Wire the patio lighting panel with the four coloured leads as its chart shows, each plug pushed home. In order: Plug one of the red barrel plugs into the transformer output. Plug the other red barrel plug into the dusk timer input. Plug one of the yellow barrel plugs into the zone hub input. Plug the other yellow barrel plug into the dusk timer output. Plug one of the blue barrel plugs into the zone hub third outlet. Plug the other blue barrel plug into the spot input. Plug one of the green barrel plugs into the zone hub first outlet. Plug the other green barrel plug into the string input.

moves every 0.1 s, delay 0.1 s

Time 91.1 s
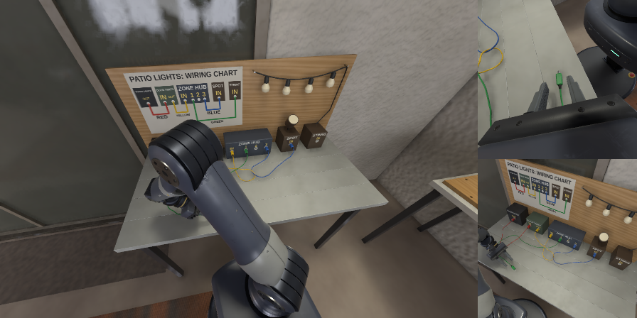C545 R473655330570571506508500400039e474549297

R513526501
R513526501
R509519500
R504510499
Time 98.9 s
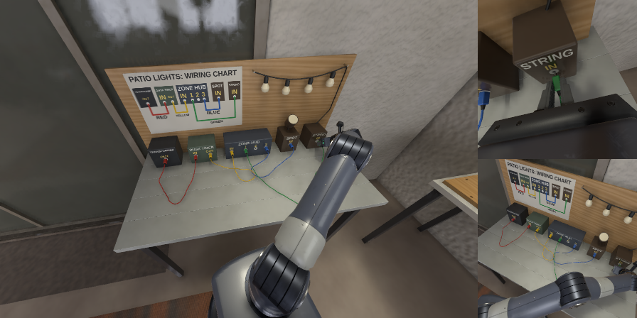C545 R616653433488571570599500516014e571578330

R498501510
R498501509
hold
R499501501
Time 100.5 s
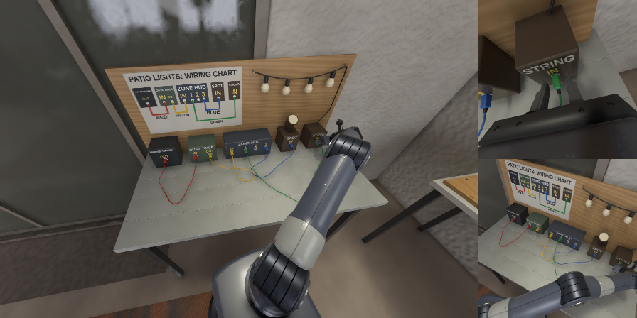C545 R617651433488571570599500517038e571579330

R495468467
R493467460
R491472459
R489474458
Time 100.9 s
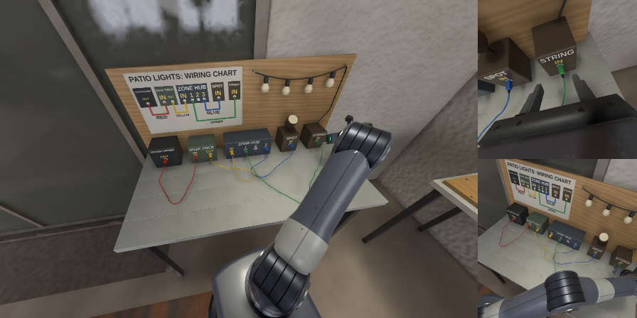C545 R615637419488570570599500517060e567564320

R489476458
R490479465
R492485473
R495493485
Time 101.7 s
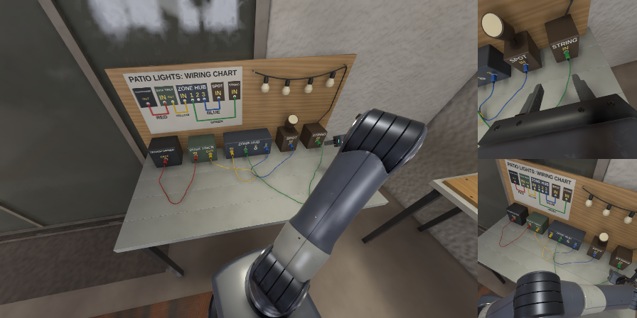C545 R611626401488571570599501517060e559548305

hold
hold
R498500500
hold
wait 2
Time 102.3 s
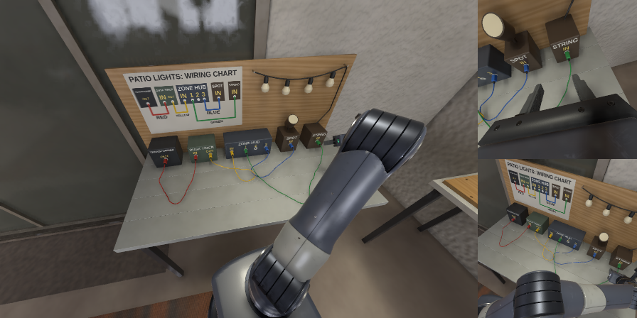C545 R610626402488571570599501517060e559548305

hold
hold
hold
hold
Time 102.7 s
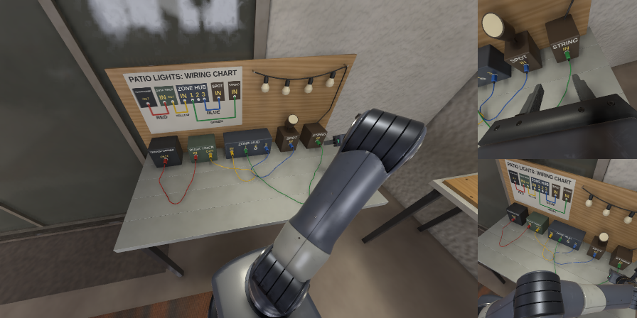C545 R610626402488571570599501517060e559548305

hold
hold
hold
hold
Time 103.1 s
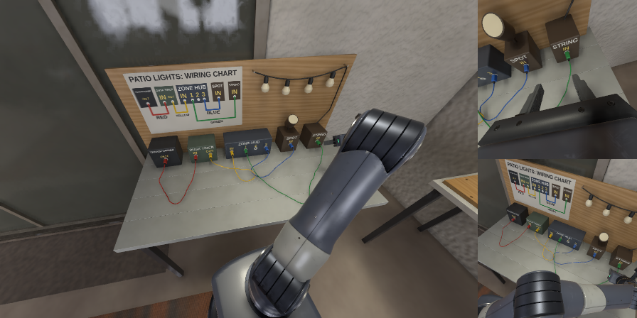C545 R610626402488571570599501517060e559548305

done
